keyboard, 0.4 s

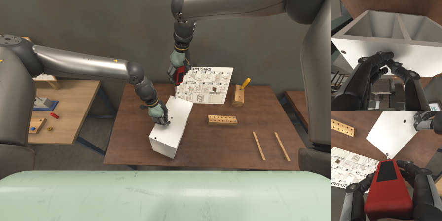R 63 430 482, -1 100 0, -93 -2 -38, 35, tips 0 -22 143, 23 28 146, 0 31 146, -23 -15 136. L -4 576 303, 35 92 -14, 39 -1 92, 0, tips 0 8 144, 23 6 140, 0 -6 147, -23 -2 145. Base. Head 0 57. Camera 855, 0 84 54, 100 0 0

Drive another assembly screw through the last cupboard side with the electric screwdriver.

R> f3 x15
